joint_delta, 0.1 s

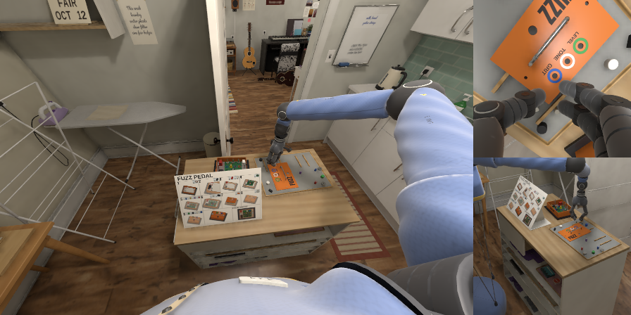R joints 90 43 -115 89 -66 1 7, 792 -352 95, -3 0 -100, -63 78 2, 17, tips 0 -20 177, 15 19 178, -15 19 178. Torso joints 873. Base. Camera 138 -18 869, 68 -9 -73, -13 -99 0

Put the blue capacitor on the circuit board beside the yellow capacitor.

R503536487493508506398501t500500500i500500500m500500500 B500500500
